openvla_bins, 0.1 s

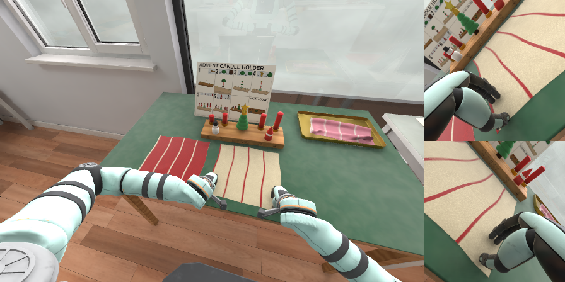R 226 223 571, 4 67 74, 25 -72 64, 28, tips 13 22 104, 18 62 105, 3 62 105. L 2 187 617, 5 67 74, -25 73 -64, 27, tips 13 -22 103, 18 -61 105, 4 -62 105. Base. Head 15 38. Camera 587, -4 -69 -72

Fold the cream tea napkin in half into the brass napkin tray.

128 128 128 128 128 128 124 128 127 128 128 128 128 128 128 128 128 128 128 128 128 128 116 128 128 128 128 128 128 128 128 128 128 128 128 128 128
